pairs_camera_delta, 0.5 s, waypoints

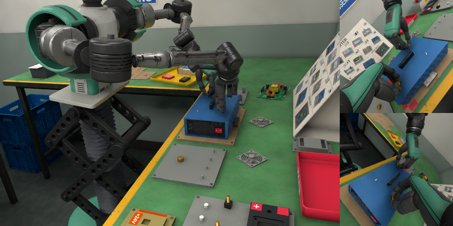R 172 -20 986, 9 91 40, 6 -41 91, 9, tips 15 34 124, 24 56 125, 7 58 126, -10 41 57, -22 41 52. L 143 -80 1133, 9 90 42, -78 -20 59, 9, tips 14 -35 123, 25 -58 125, 6 -59 125, -10 -41 57, -22 -41 52. Base. Camera 492, -8 -91 -41

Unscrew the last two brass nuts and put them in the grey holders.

R: position x=+0 y=-2 z=+0 rotation rx=-6.0 ry=-58.5 rz=-25.8 grip=-9 thumb thumb_x=+3 thumb_y=+25 thumb_z=-10 index index_x=-3 index_y=-13 index_z=-6 middle middle_x=-1 middle_y=-14 middle_z=-6 ring ring_x=-1 ring_y=+1 ring_z=+0 little little_x=+0 little_y=+1 little_z=-1 | L: position x=+0 y=-1 z=-2 rotation rx=-5.6 ry=-57.8 rz=-26.3 grip=-9 thumb thumb_x=+4 thumb_y=-21 thumb_z=-9 index index_x=-4 index_y=+12 index_z=-4 middle middle_x=+0 middle_y=+13 middle_z=-6 ring ring_x=+0 ring_y=-1 ring_z=-1 little little_x=+0 little_y=+0 little_z=+0 | base forward=+0 left=+0 turn_left=+0.0
